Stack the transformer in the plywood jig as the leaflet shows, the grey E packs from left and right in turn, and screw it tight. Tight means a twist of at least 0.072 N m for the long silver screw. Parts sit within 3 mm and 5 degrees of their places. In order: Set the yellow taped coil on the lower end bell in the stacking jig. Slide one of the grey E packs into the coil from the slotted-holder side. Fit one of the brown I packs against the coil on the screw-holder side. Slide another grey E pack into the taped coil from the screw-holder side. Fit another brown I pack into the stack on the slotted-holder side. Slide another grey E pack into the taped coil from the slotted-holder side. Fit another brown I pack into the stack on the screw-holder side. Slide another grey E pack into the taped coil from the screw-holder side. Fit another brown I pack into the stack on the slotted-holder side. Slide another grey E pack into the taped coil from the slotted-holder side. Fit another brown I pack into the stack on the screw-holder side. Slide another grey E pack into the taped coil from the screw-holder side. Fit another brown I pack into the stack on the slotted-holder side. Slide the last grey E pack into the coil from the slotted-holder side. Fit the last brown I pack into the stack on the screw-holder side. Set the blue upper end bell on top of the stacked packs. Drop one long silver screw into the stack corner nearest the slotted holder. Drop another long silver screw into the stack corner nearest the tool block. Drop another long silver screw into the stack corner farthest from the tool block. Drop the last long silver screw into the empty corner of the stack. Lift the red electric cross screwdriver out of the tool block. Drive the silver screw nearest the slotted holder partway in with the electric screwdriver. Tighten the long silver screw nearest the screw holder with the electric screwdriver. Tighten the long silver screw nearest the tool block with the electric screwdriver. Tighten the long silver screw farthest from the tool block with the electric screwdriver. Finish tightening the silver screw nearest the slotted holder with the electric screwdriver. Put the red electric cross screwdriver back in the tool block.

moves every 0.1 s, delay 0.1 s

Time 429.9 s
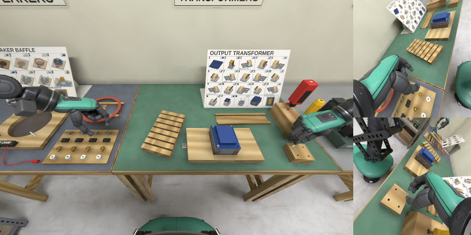C547 R622610322501600499400501500018t515530625i523564625m506563626r491540566l478539559e627543249 L436586322512598488429500429026t515482625i515425626m506457574r490460566l478461560e384570240 E500542

R500506500
R500503500
R500501500
hold
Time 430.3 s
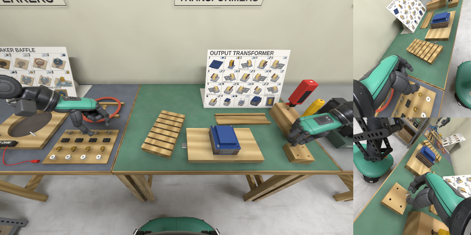C547 R623612322501600499400501501018t515530625i523564625m506563626r491540566l478539559e627543249 L436586322512598488429500429026t515482625i515425626m506457574r490460566l478461560e384570240 E500542

hold
Rt500507499i500496500m500494499
hold
Ri500496500m500495500
Rt500504500i500495500m500496500
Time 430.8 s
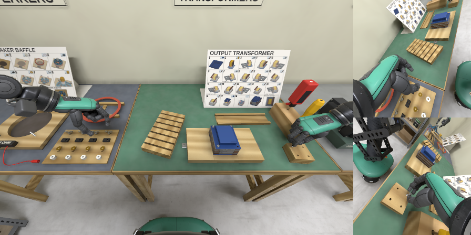C547 R623612322501600500400501501007t515536624i523560625m506558625r491540566l478539559e627543249 L436586322512598488429500429026t515482625i515425626m506457574r490460566l478461560e384570240 E500542

Rm500496500
Rt500503500i500495500m500495500
Rt500501500i500495500m500495500
Rt501502500i500499500m500500499
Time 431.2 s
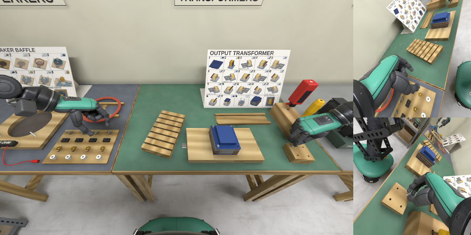C547 R623612322501600500400501501001t515538625i524555626m506553626r491540566l478539559e627543249 L436586322512598488429500429026t515482625i515425626m506457574r490460566l478461560e384570240 E500542

Rt501503499i500500499m500501499r499500499l501500499
Rr499500498l501500498
Rt500505499i500498499m500499500
Rt500503499m500498500r500501498
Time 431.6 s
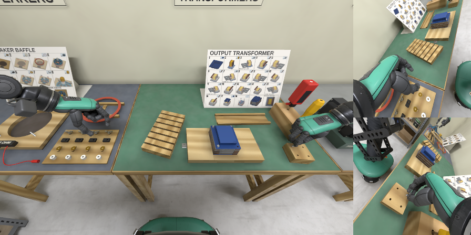C547 R623612322501600500400501501001t515539624i524556625m506554625r490540564l479540558e627543249 L436586322512598488429500429026t515482625i515425626m506457574r490460566l478461560e384570240 E500542

hold
hold
R500498500
R500496500
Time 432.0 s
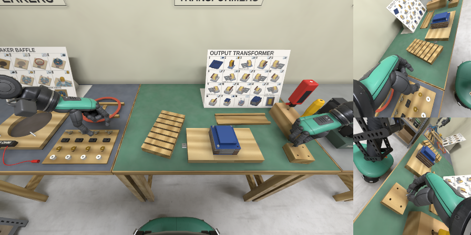C547 R623612322501600499400501501001t515539624i524556625m506554625r490541563l479539557e627543249 L436586322512598488429500429026t515482625i515425626m506457574r490460566l478461560e384570240 E500542

R500492500
R500488500
R500484500
R499482500
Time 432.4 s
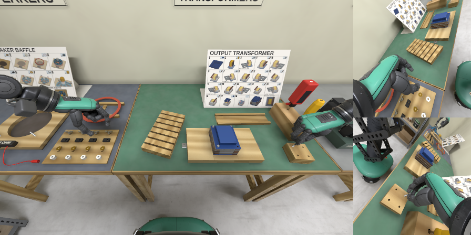C547 R622607323501600500400501501001t515539624i524556625m506554625r490541563l479539557e627542248 L436586322512598488429500429026t515482625i515425626m506457574r490460566l478461560e384570240 E500542

R495477501500499501500
R490472503501498502500
R481467506502497503500
R472463508502495504500
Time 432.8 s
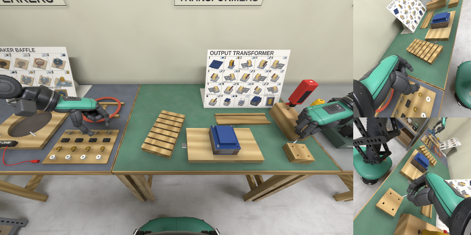C547 R618596324499600501400499498001t515539624i524556625m506554625r490541563l479539557e627540248 L436586322512598488429500429026t515482625i515425626m506457574r490460566l478461560e384570240 E500542

R466461509503494504500
R463462508503493504500
R460463506502491504500
R458464504502490503500
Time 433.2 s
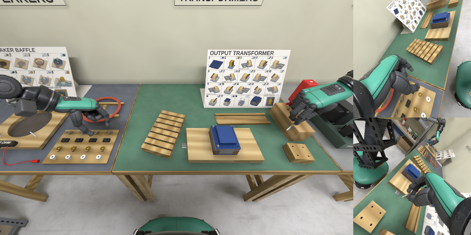C547 R602579328492600505401493487001t515539624i524556625m506554625r490541563l479539557e627539251 L436586322512598488429500429026t515482625i515425626m506457574r490460566l478461560e384570240 E500542

R457468500501489501500e495500516
R456473496500487500500e494499518
R455483493499484498500e492501521
R457493490499483497500
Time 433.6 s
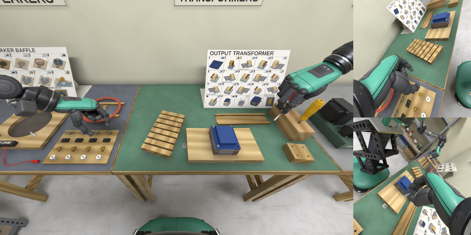C547 R583568327492600504406494468001t515539624i524556625m506554625r490541563l479539557e624539258 L436586322512598488429500429026t515482625i515425626m506457574r490460566l478461560e384570241 E500542

R460507488499482497500
R464519487498481497500
R469530487498482496500
R474536487499483496500
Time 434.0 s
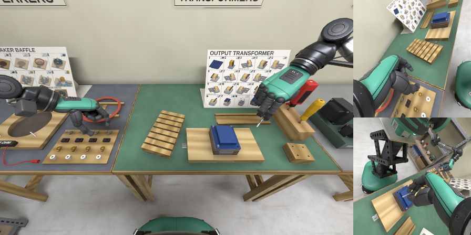C547 R567575321497600500417498444001t515539624i524556625m506553625r490541563l479539557e620544265 L436586322512598488429500429026t515482625i515425626m506457574r490460566l478461560e384570240 E500542

R480536489500486498500
R486532492501489499500
R492522496501493499500
R497512498
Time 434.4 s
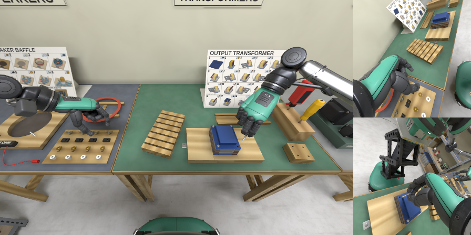C547 R561588318500600500428500430001t515539624i524556625m506553625r490541563l479539557e618549268 L436586322512598488429500429026t515482625i515425626m506457574r490460566l478461560e384570240 E500542

R499505499
hold
hold
hold
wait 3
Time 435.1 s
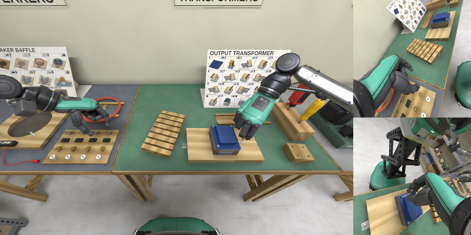C547 R560590317500600501429500430001t515539624i524556625m506553625r490541563l479539557e618549267 L436586322512598488429500429026t515482625i515425626m506457574r490460566l478461560e384570240 E500542

R500501500499500501500
R500503501498500502500
R500505501498499502500
R500507500498500502500
R500508500498500502500
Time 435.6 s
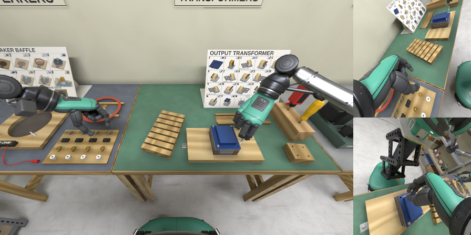C547 R560591318498600498429497430001t515539624i524556625m506553625r490541563l479539557e617550268 L436586322512598488429500429026t515482625i515425626m506457574r490460566l478461560e384570240 E500542

R501508500
R501505500
R500503500
hold
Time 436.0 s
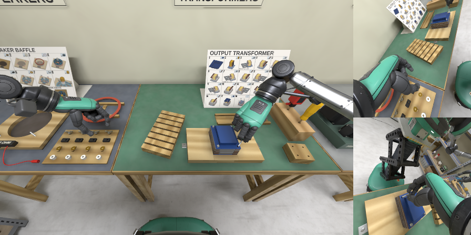C547 R560594317496600497429495430001t515539624i524556625m506553625r490541563l479539557e617551268 L436586322512598488429500429026t515482625i515425626m506457574r490460566l478461560e384570240 E500542

hold
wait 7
R500500500500500501500
hold
R500501500
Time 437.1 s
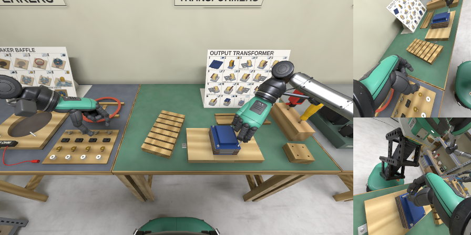C547 R560595318495600497429495430001t515539624i524556625m506553625r490541563l479539557e617551268 L436586322512598488429500429026t515482625i515425626m506457574r490460566l478461560e384570240 E500542

hold
R500501499
R500502499
R500502500
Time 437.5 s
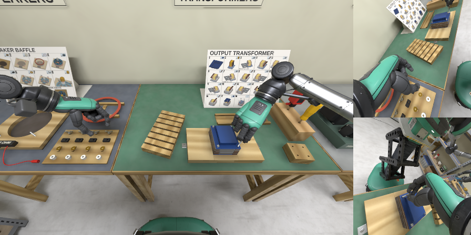C547 R560595317495600497429494430001t515539624i524556625m506553625r490541563l479539557e617551268 L436586322512598488429500429026t515482625i515425626m506457574r490460566l478461560e384570240 E500542

R499502500e501497500
R499503500
R500503500
R500503500
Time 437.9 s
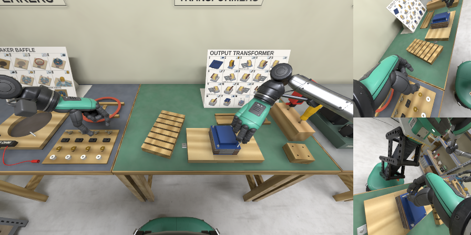C547 R560597317495600497429494430001t515539624i524556625m506553625r490541563l479539557e617551268 L436586322512598488429500429026t515482625i515425626m506457574r490460566l478461560e384570240 E500542

R500504500
R500505500
R500505500
R500505500501500500500
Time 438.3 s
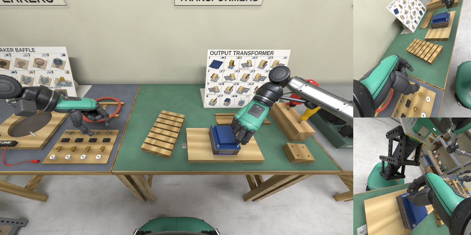C547 R560599317495600497429494430001t515539624i524556625m506553625r490541563l479539557e617551268 L436586322512598488429500429026t515482625i515425626m506457574r490460566l478461560e384570240 E500542

R500505499
R500505499
R500505500
R500505500
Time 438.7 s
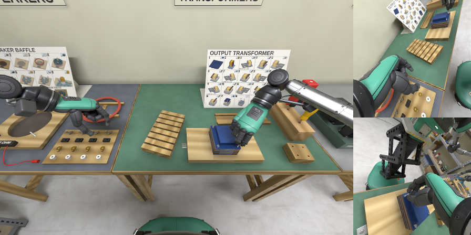C547 R560601317495600498429495430001t515539624i524556625m506553625r490541563l479539557e617552267 L436586322512598488429500429026t515482625i515425626m506457574r490460566l478461560e384570240 E500542

R500505500
R500504500
hold
R500499500
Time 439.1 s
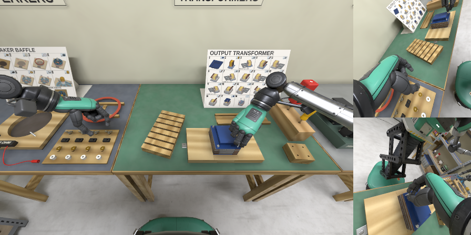C547 R560602317495600498429495430000t515539624i524556625m506553625r490541563l479539557e617553267 L436586322512598488429500429026t515482625i515425626m506457574r490460566l478461560e384570241 E500542

hold
hold
R500500500
hold
hold
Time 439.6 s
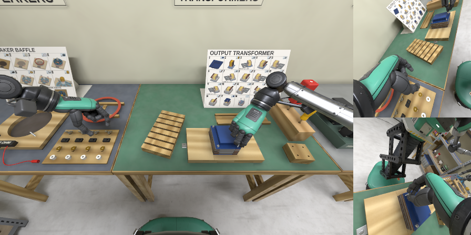C547 R560602317495600498429495430000t515539624i524556625m506553625r490541563l479539557e617552267 L436586322512598488429500429026t515482625i515425626m506457574r490460566l478461560e384570240 E500542

Rt500502500
Rt500501500i500499500
Rt500499500i500501500m500501500
Rt500499500i500502500m500502500
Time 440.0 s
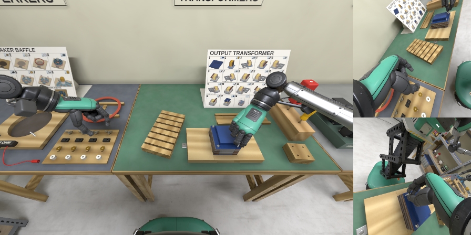C547 R560602317495600498429495430001t515538625i525556626m506553625r490541563l479539557e617552267 L436586322512598488429500429026t515482625i515425626m506457574r490460566l478461560e384570240 E500542

Rt500498500i500503500m500503500
Rt500497500i500503500m500503500
Rt500494500i500506500m500508500r500500501
Rt500494500r500500502l500500501
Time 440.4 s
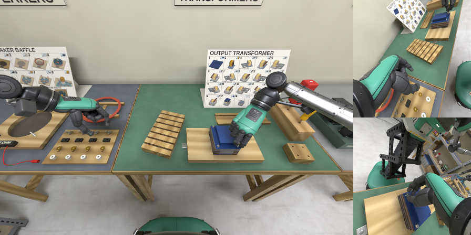C547 R560602317495600498429495430007t515536624i524559625m506557625r490541563l479539557e617553267 L436586322512598488429500429026t515482625i515425626m506457574r490460566l478461560e384570240 E500542

Ri499503500l500500502
hold
Rr500499501
hold
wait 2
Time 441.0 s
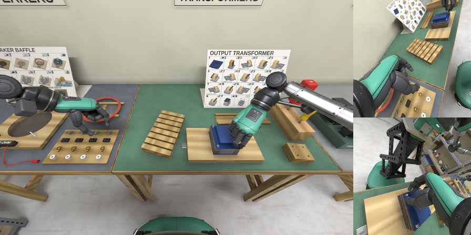C547 R560602317495600498429495430017t515531624i524563625m506563625r490540566l479539559e617553267 L436586322512598488429500429026t515482625i515425626m506457574r490460566l478461560e384570240 E500542

R500499500
R500495500
R500491500
R500486500
R500484499
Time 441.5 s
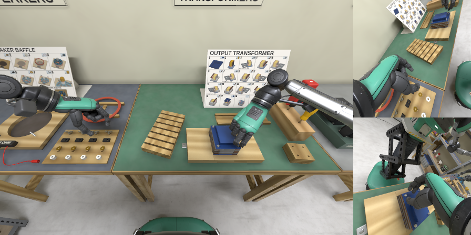C547 R560599318495600498429495430017t515531624i524563625m506563625r490540566l479539559e617552267 L436586322512598488429500429026t515482625i515425626m506457574r490460566l478461560e384570240 E500542

R500486499
R501490500
R500494500
R500498500
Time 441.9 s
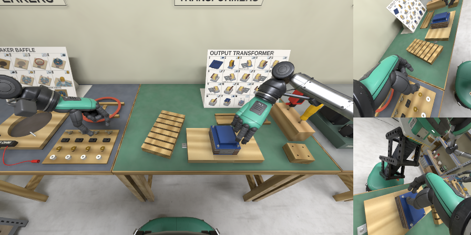C547 R560594317495600498429495430017t515531624i524563625m506563625r490540566l479539559e617550267 L436586322512598488429500429026t515482625i515425626m506457574r490460566l478461560e384570240 E500542

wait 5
Ri500501500
Rt500494501i500508502m500504501r500500502
Rt500481502i500522503m500515503r500497513l501497507
Rt500468501i498530501m499530503r498514542l501501528
Rt501466498i497530497m498533500r496548553l497526546
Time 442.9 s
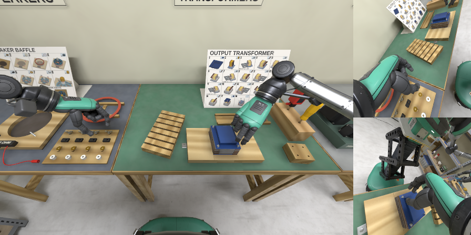C547 R560594317495600498429495430042t515519626i524578628m506573627r490537575l479537564e617551268 L436586322512598488429500429026t515482625i515425626m506457574r490460566l478461560e384570240 E500542

Rt501475496i498521496r498563538l491561536
Ri499512497m499516497l491558515
Rm499508498r501525500l496536496
Rr500511499l500515494
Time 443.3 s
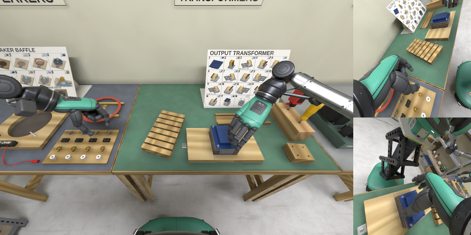C547 R560594317495600498429495430096t515489623i521605624m504604626r488599623l471594607e617551268 L436586322512598488429500429026t515482625i515425626m506457574r490460566l478461560e384570240 E500542

hold
hold
hold
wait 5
R501498502500502500500t500508501i500498500m500497500r500498500l500499501
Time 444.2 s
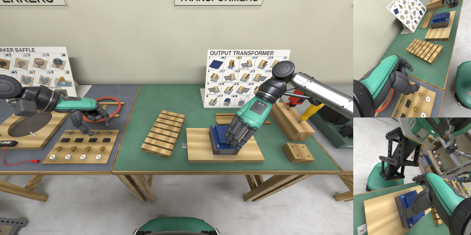C547 R560594317495600498429495430096t515488623i521606624m504606625r488606622l472604602e617551268 L436586322512598488429500429026t515482625i515425626m506457574r490460566l478461560e384570240 E500542

R502496504500504499500t500513501i500493501m500492500r500493500l501495503
R505493508499508498500t499516501i500488501m500487500r500489500l501492504
R507490511499512498500t499513500i500486500m500487500r500490499l501490505
R509488514499516497500t500507500i500487500m500488500r500489500l500491504
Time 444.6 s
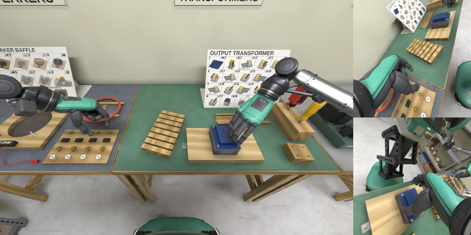C547 R562592321497600497421496438074t515504624i521593625m504593625r488596622l473596606e617549268 L436586322512598488429500429026t515482625i515425626m506457574r490460566l478461560e384570240 E500542

R512486517499518496500t500504500i500499500m500499500r500492500l500493503
R515484518499519496500t500505500i500500501m500499500r500493500l500495501
R517483518500519497500t500502500i500499500r500497500l500498500
R518482518500519497500t500503500i500496500m500498500r500498500l500499500
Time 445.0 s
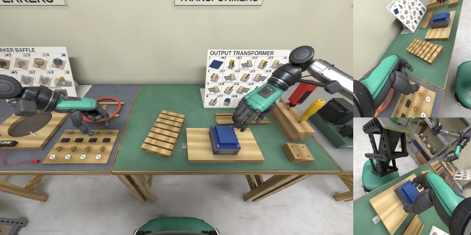C547 R568585328502600496407500462064t515510624i521589626m504590625r488587622l473588609e618547267 L436586322512598488429500429026t515482625i515425626m506457574r490460566l478461560e384570240 E500542

R520482518500519497500i500497500m500498500
R522482518499519497500
R523482519499519497500t500498500i500499500m500497500
R524482519500518497500t500497500
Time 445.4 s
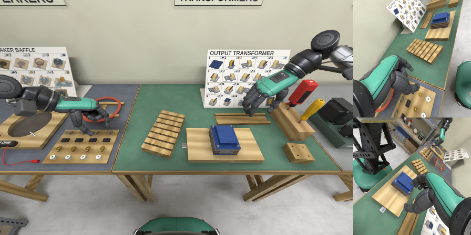C547 R578578336504600493401504490061t515511624i521586626m504587625r488586622l473588609e619544267 L436586322512598488429500429026t515482625i515425626m506457574r490460566l478461560e384570240 E500542

R525482519501518498500e502489500
R527483518500519498500
R528484517500519498500
R527485517500519498500
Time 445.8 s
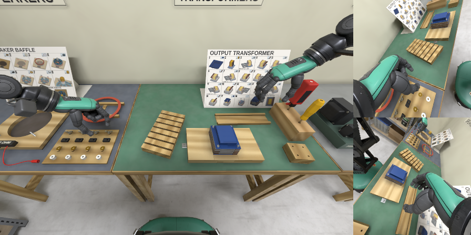C547 R589570344505600492402507518062t515508624i521586626m504586625r488586622l473588609e619540268 L436586322512598488429500429026t515482625i515425626m506457574r490460566l478461560e384570240 E500542

R528485518501519498500
R528486518501519498500
R528487517501519498500
R528488516501519499500
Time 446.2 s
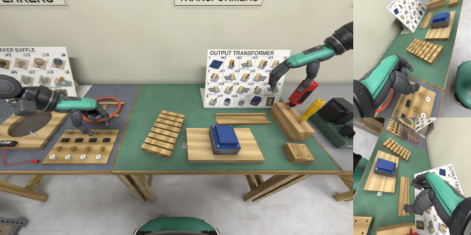C547 R602564352505599491411509545062t515508624i521586626m504586625r488586622l473588609e619537269 L436586322512598488429500429026t515482625i515425626m506457574r490460566l478461560e384570240 E500542

R528489515501519499500
R528491515501519499500
R527493515502519499500
R527496514502519499500
